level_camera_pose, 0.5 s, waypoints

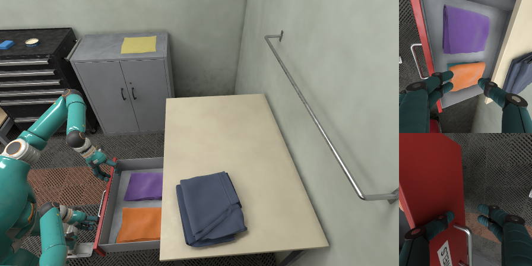R -501 1090 403, 47 88 9, -88 47 -7, 42, tips 0 -29 145, 12 30 147, -12 30 146. L -409 906 561, 44 88 -18, 90 -43 7, 45, tips 0 32 145, 12 -30 147, -12 -30 147. Base. Camera 1802, 0 74 67, 100 0 0
R375772351547588509412547493042t500500500i500500500m500500500 L398726390544588482590457507045t500500500i500500500m500500500 B500500500

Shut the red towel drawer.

R391774352558581510419559493047t500494501 L398726390544588482590457507044m500499500
